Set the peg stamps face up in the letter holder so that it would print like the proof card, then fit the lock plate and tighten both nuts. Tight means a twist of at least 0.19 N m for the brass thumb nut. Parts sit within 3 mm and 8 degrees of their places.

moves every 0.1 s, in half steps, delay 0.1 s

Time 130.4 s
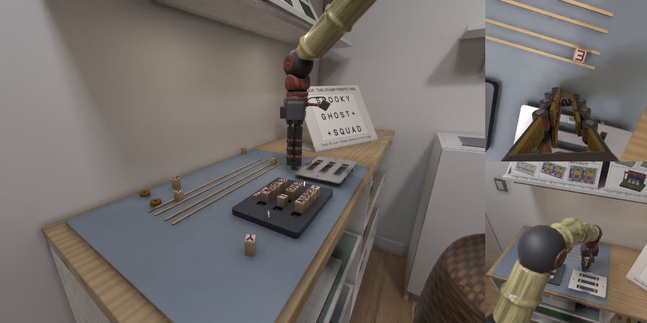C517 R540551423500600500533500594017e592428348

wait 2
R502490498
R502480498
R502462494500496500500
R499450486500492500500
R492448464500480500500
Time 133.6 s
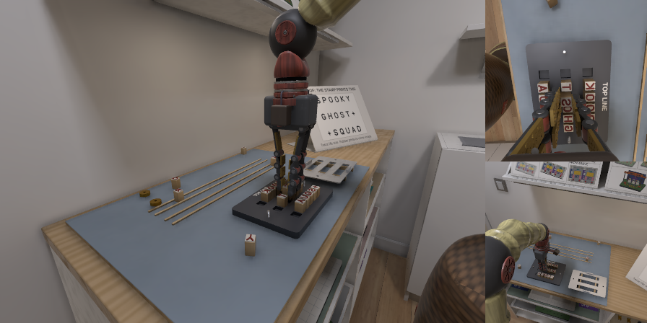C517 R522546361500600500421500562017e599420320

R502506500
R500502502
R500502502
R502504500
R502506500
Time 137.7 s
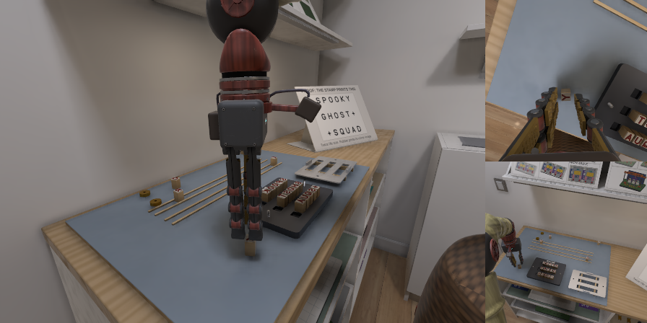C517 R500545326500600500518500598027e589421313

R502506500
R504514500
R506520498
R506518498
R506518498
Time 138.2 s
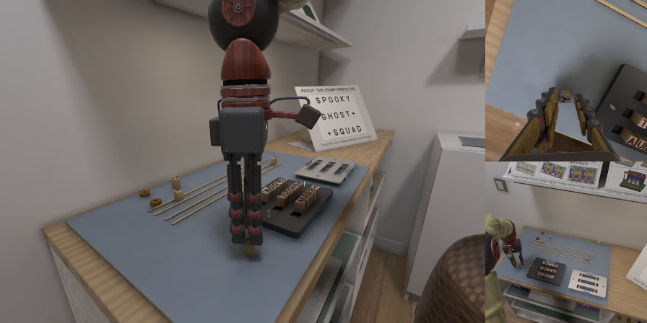C517 R500549326500600500518500598027e587422314

R504516500500500500484
R504512500
R502506500
hold
hold
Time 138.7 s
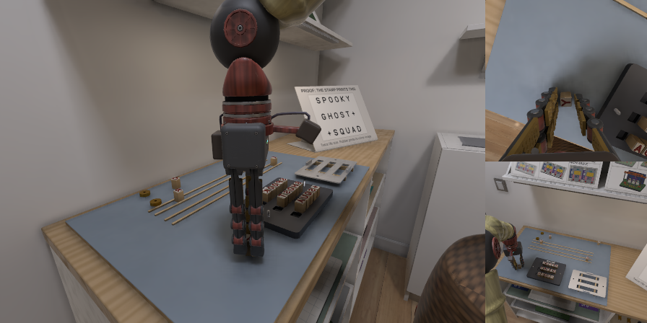C517 R500552326500600500518500598023e586423314

hold
hold
hold
hold
R502490500
R502480502500504500500
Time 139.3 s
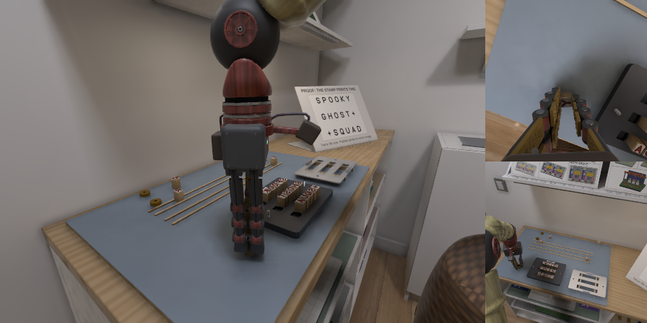C517 R500551326500600500518500598017e586423314

R505462508500514500500
R507450514500528500500
R508448528500550500500
R511458539500570500500
R511476551500588500500
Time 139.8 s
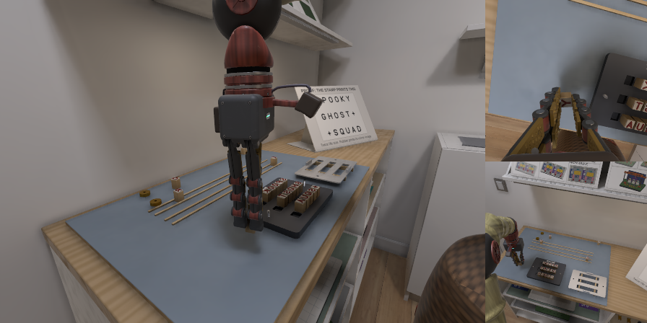C517 R501541333500600500555500583017e591420314

R514490555502596500500
R514498557502600500500
R514498557502602500500
R514496557502602500500
R514496557502602500500
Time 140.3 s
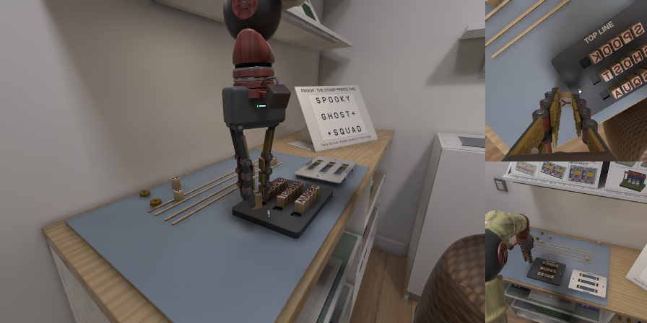C517 R504541346500600499598500519017e591420318

R514496557502600502500
R514498553502594502500
R513502545502580500500
R510508535502564500500
R507516522502542500500
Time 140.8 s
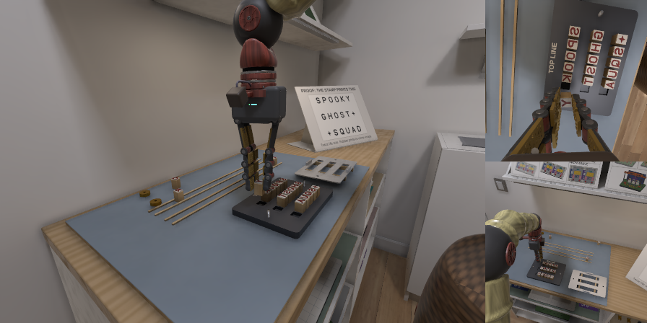C517 R507542359500600500582500443017e591421322

R505518512500522500500
R504514504500508500500
hold
hold
hold
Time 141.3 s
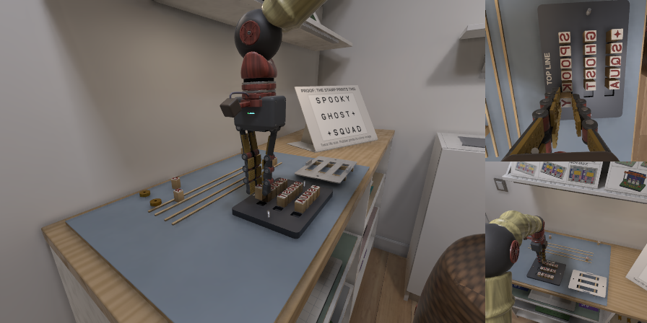C517 R507545360500600500579500438017e589422323

hold
R502498498
R502502498
R502506498
R502508498
R504508498
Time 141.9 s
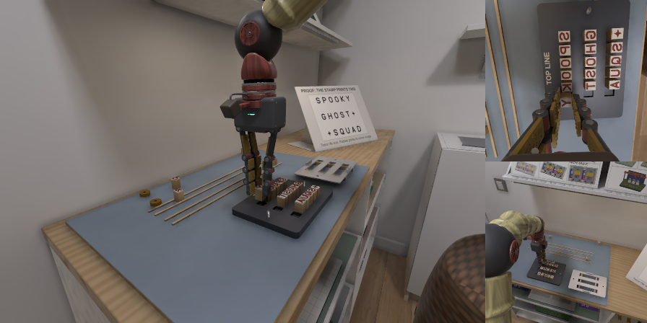C517 R507547360500600500579500439017e588422323

R506508498
R506508498
R504508498
R504508498
R502508500
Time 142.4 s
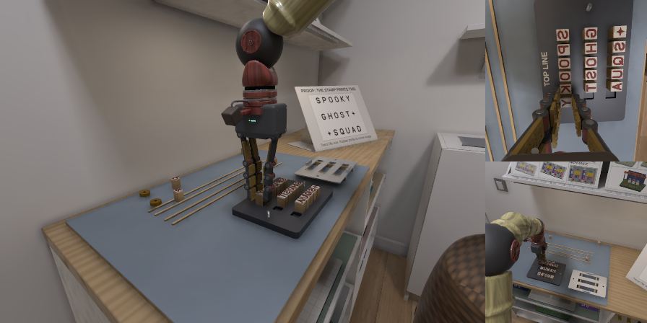C517 R507549360500600500579500439017e588423323

R502504500
R502496500
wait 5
R502496498500500500510
hold
hold
hold
R502498500500500502500
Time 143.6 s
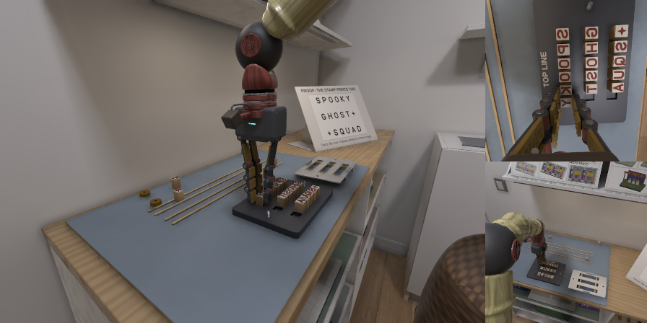C517 R507550360501600500579499439020e587423323

hold
hold
hold
R504490498
R502482498
